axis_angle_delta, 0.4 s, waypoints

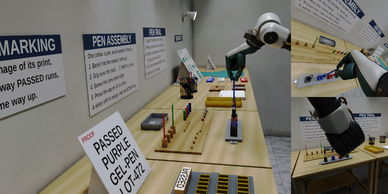R 446 -390 222, 8 -4 -100, 89 -46 9, 0, tips 15 38 124, 16 55 126, 6 44 72, -10 41 63, -21 39 57. Base. Camera 381 800 394, 33 -92 -20, -94 -33 -5

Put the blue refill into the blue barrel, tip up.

position: -0.1 0.1 -6.8; rotation: -0.47 -0.88 0.02 0.8; thumb: 0.0 0.2 -0.1; index: 0.0 -0.2 -0.1; middle: 0.0 0.0 0.0; ring: 0.0 0.0 0.1; little: 0.0 0.0 0.0
base: 0.0 0.0 0.0
